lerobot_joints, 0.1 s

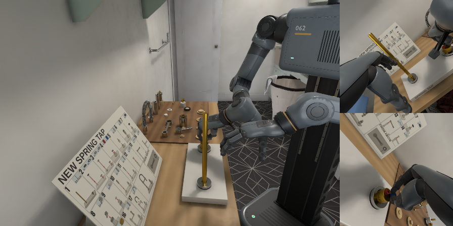R joints 11 21 -47 98 -27 -107 79, 477 -205 84, -9 -37 -92, 73 -65 19, 0, tips 16 35 123, 24 56 125, 6 45 65, -13 42 58. L joints 20 44 -42 119 34 -48 15, 541 46 185, 19 -18 -97, -68 69 -26, 96, tips 17 13 122, 29 -106 123, 6 -107 125, -18 -107 121. Torso joints 777. Base. Camera 983 374 570, -46 -78 -42, -85 53 -6
{"right_j1.pos": 11.1, "right_j2.pos": 21.4, "right_j3.pos": -47.3, "right_j4.pos": 98.5, "right_j5.pos": -26.6, "right_j6.pos": -107.0, "right_j7.pos": 79.3, "right_grip.pos": 0, "right_thumb_x.pos": 16.2, "right_thumb_y.pos": 34.5, "right_thumb_z.pos": 123.2, "right_index_x.pos": 24.2, "right_index_y.pos": 55.5, "right_index_z.pos": 124.8, "right_middle_x.pos": 5.6, "right_middle_y.pos": 44.8, "right_middle_z.pos": 65.4, "right_ring_x.pos": -13.5, "right_ring_y.pos": 42.1, "right_ring_z.pos": 58.2, "left_j1.pos": 19.9, "left_j2.pos": 43.5, "left_j3.pos": -41.9, "left_j4.pos": 119.2, "left_j5.pos": 34.1, "left_j6.pos": -47.8, "left_j7.pos": 14.7, "left_grip.pos": 100, "left_thumb_x.pos": 16.9, "left_thumb_y.pos": 12.7, "left_thumb_z.pos": 121.9, "left_index_x.pos": 29.1, "left_index_y.pos": -106.0, "left_index_z.pos": 123.5, "left_middle_x.pos": 5.6, "left_middle_y.pos": -106.9, "left_middle_z.pos": 124.6, "left_ring_x.pos": -18.0, "left_ring_y.pos": -107.0, "left_ring_z.pos": 121.0, "t1.pos": 777.1, "forward.pos": 0.0, "left.pos": 0.0, "turn_left.pos": 0.0}

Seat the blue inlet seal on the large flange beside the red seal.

{"right_j1.pos": 12.2, "right_j2.pos": 20.6, "right_j3.pos": -48.4, "right_j4.pos": 96.4, "right_j5.pos": -27.5, "right_j6.pos": -108.2, "right_j7.pos": 79.0, "right_grip.pos": 0, "right_thumb_x.pos": 17.6, "right_thumb_y.pos": 40.7, "right_thumb_z.pos": 121.5, "right_index_x.pos": 24.3, "right_index_y.pos": 50.5, "right_index_z.pos": 122.7, "right_middle_x.pos": 5.6, "right_middle_y.pos": 44.8, "right_middle_z.pos": 65.4, "right_ring_x.pos": -13.2, "right_ring_y.pos": 41.4, "right_ring_z.pos": 59.0, "left_j1.pos": 19.9, "left_j2.pos": 43.5, "left_j3.pos": -41.9, "left_j4.pos": 119.2, "left_j5.pos": 34.1, "left_j6.pos": -47.8, "left_j7.pos": 14.7, "left_grip.pos": 100, "left_thumb_x.pos": 16.9, "left_thumb_y.pos": 12.7, "left_thumb_z.pos": 121.9, "left_index_x.pos": 29.1, "left_index_y.pos": -106.0, "left_index_z.pos": 123.5, "left_middle_x.pos": 5.6, "left_middle_y.pos": -106.9, "left_middle_z.pos": 124.6, "left_ring_x.pos": -18.0, "left_ring_y.pos": -107.0, "left_ring_z.pos": 121.0, "t1.pos": 777.1, "forward.pos": 0.0, "left.pos": 0.0, "turn_left.pos": 0.0}
